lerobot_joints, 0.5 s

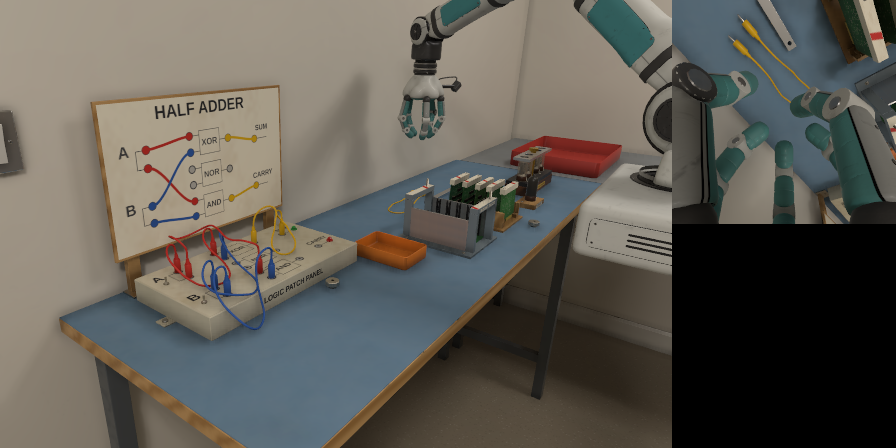R joints 23 42 69 0 68 -115, 668 -255 200, 0 0 -100, -5 100 0, 53, tips 0 -47 147, 21 -7 147, 17 23 147, -16 23 146, -21 -7 147. Torso joints 714. Base. Camera 32 961 440, 56 -75 -35, -80 -60 1
{"j1.pos": 22.7, "j2.pos": 42.1, "j3.pos": 69.5, "j4.pos": -0.2, "j5.pos": 68.1, "j6.pos": -115.5, "grip.pos": 34, "thumb_x.pos": 0.0, "thumb_y.pos": -47.0, "thumb_z.pos": 146.8, "index_x.pos": 21.1, "index_y.pos": -6.7, "index_z.pos": 146.6, "middle_x.pos": 16.7, "middle_y.pos": 23.1, "middle_z.pos": 147.0, "ring_x.pos": -16.5, "ring_y.pos": 22.8, "ring_z.pos": 146.4, "little_x.pos": -21.3, "little_y.pos": -6.8, "little_z.pos": 146.6, "t1.pos": 713.6, "forward.pos": 0.0, "left.pos": 0.0, "turn_left.pos": 0.0}

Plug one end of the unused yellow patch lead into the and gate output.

{"j1.pos": 22.5, "j2.pos": 41.9, "j3.pos": 69.8, "j4.pos": -0.3, "j5.pos": 68.0, "j6.pos": -115.2, "grip.pos": 33, "thumb_x.pos": 0.0, "thumb_y.pos": -46.9, "thumb_z.pos": 147.1, "index_x.pos": 21.4, "index_y.pos": -6.7, "index_z.pos": 146.7, "middle_x.pos": 16.9, "middle_y.pos": 23.1, "middle_z.pos": 146.9, "ring_x.pos": -16.7, "ring_y.pos": 22.5, "ring_z.pos": 146.6, "little_x.pos": -21.4, "little_y.pos": -6.7, "little_z.pos": 146.6, "t1.pos": 713.6, "forward.pos": -0.9, "left.pos": -62.3, "turn_left.pos": 0.0}
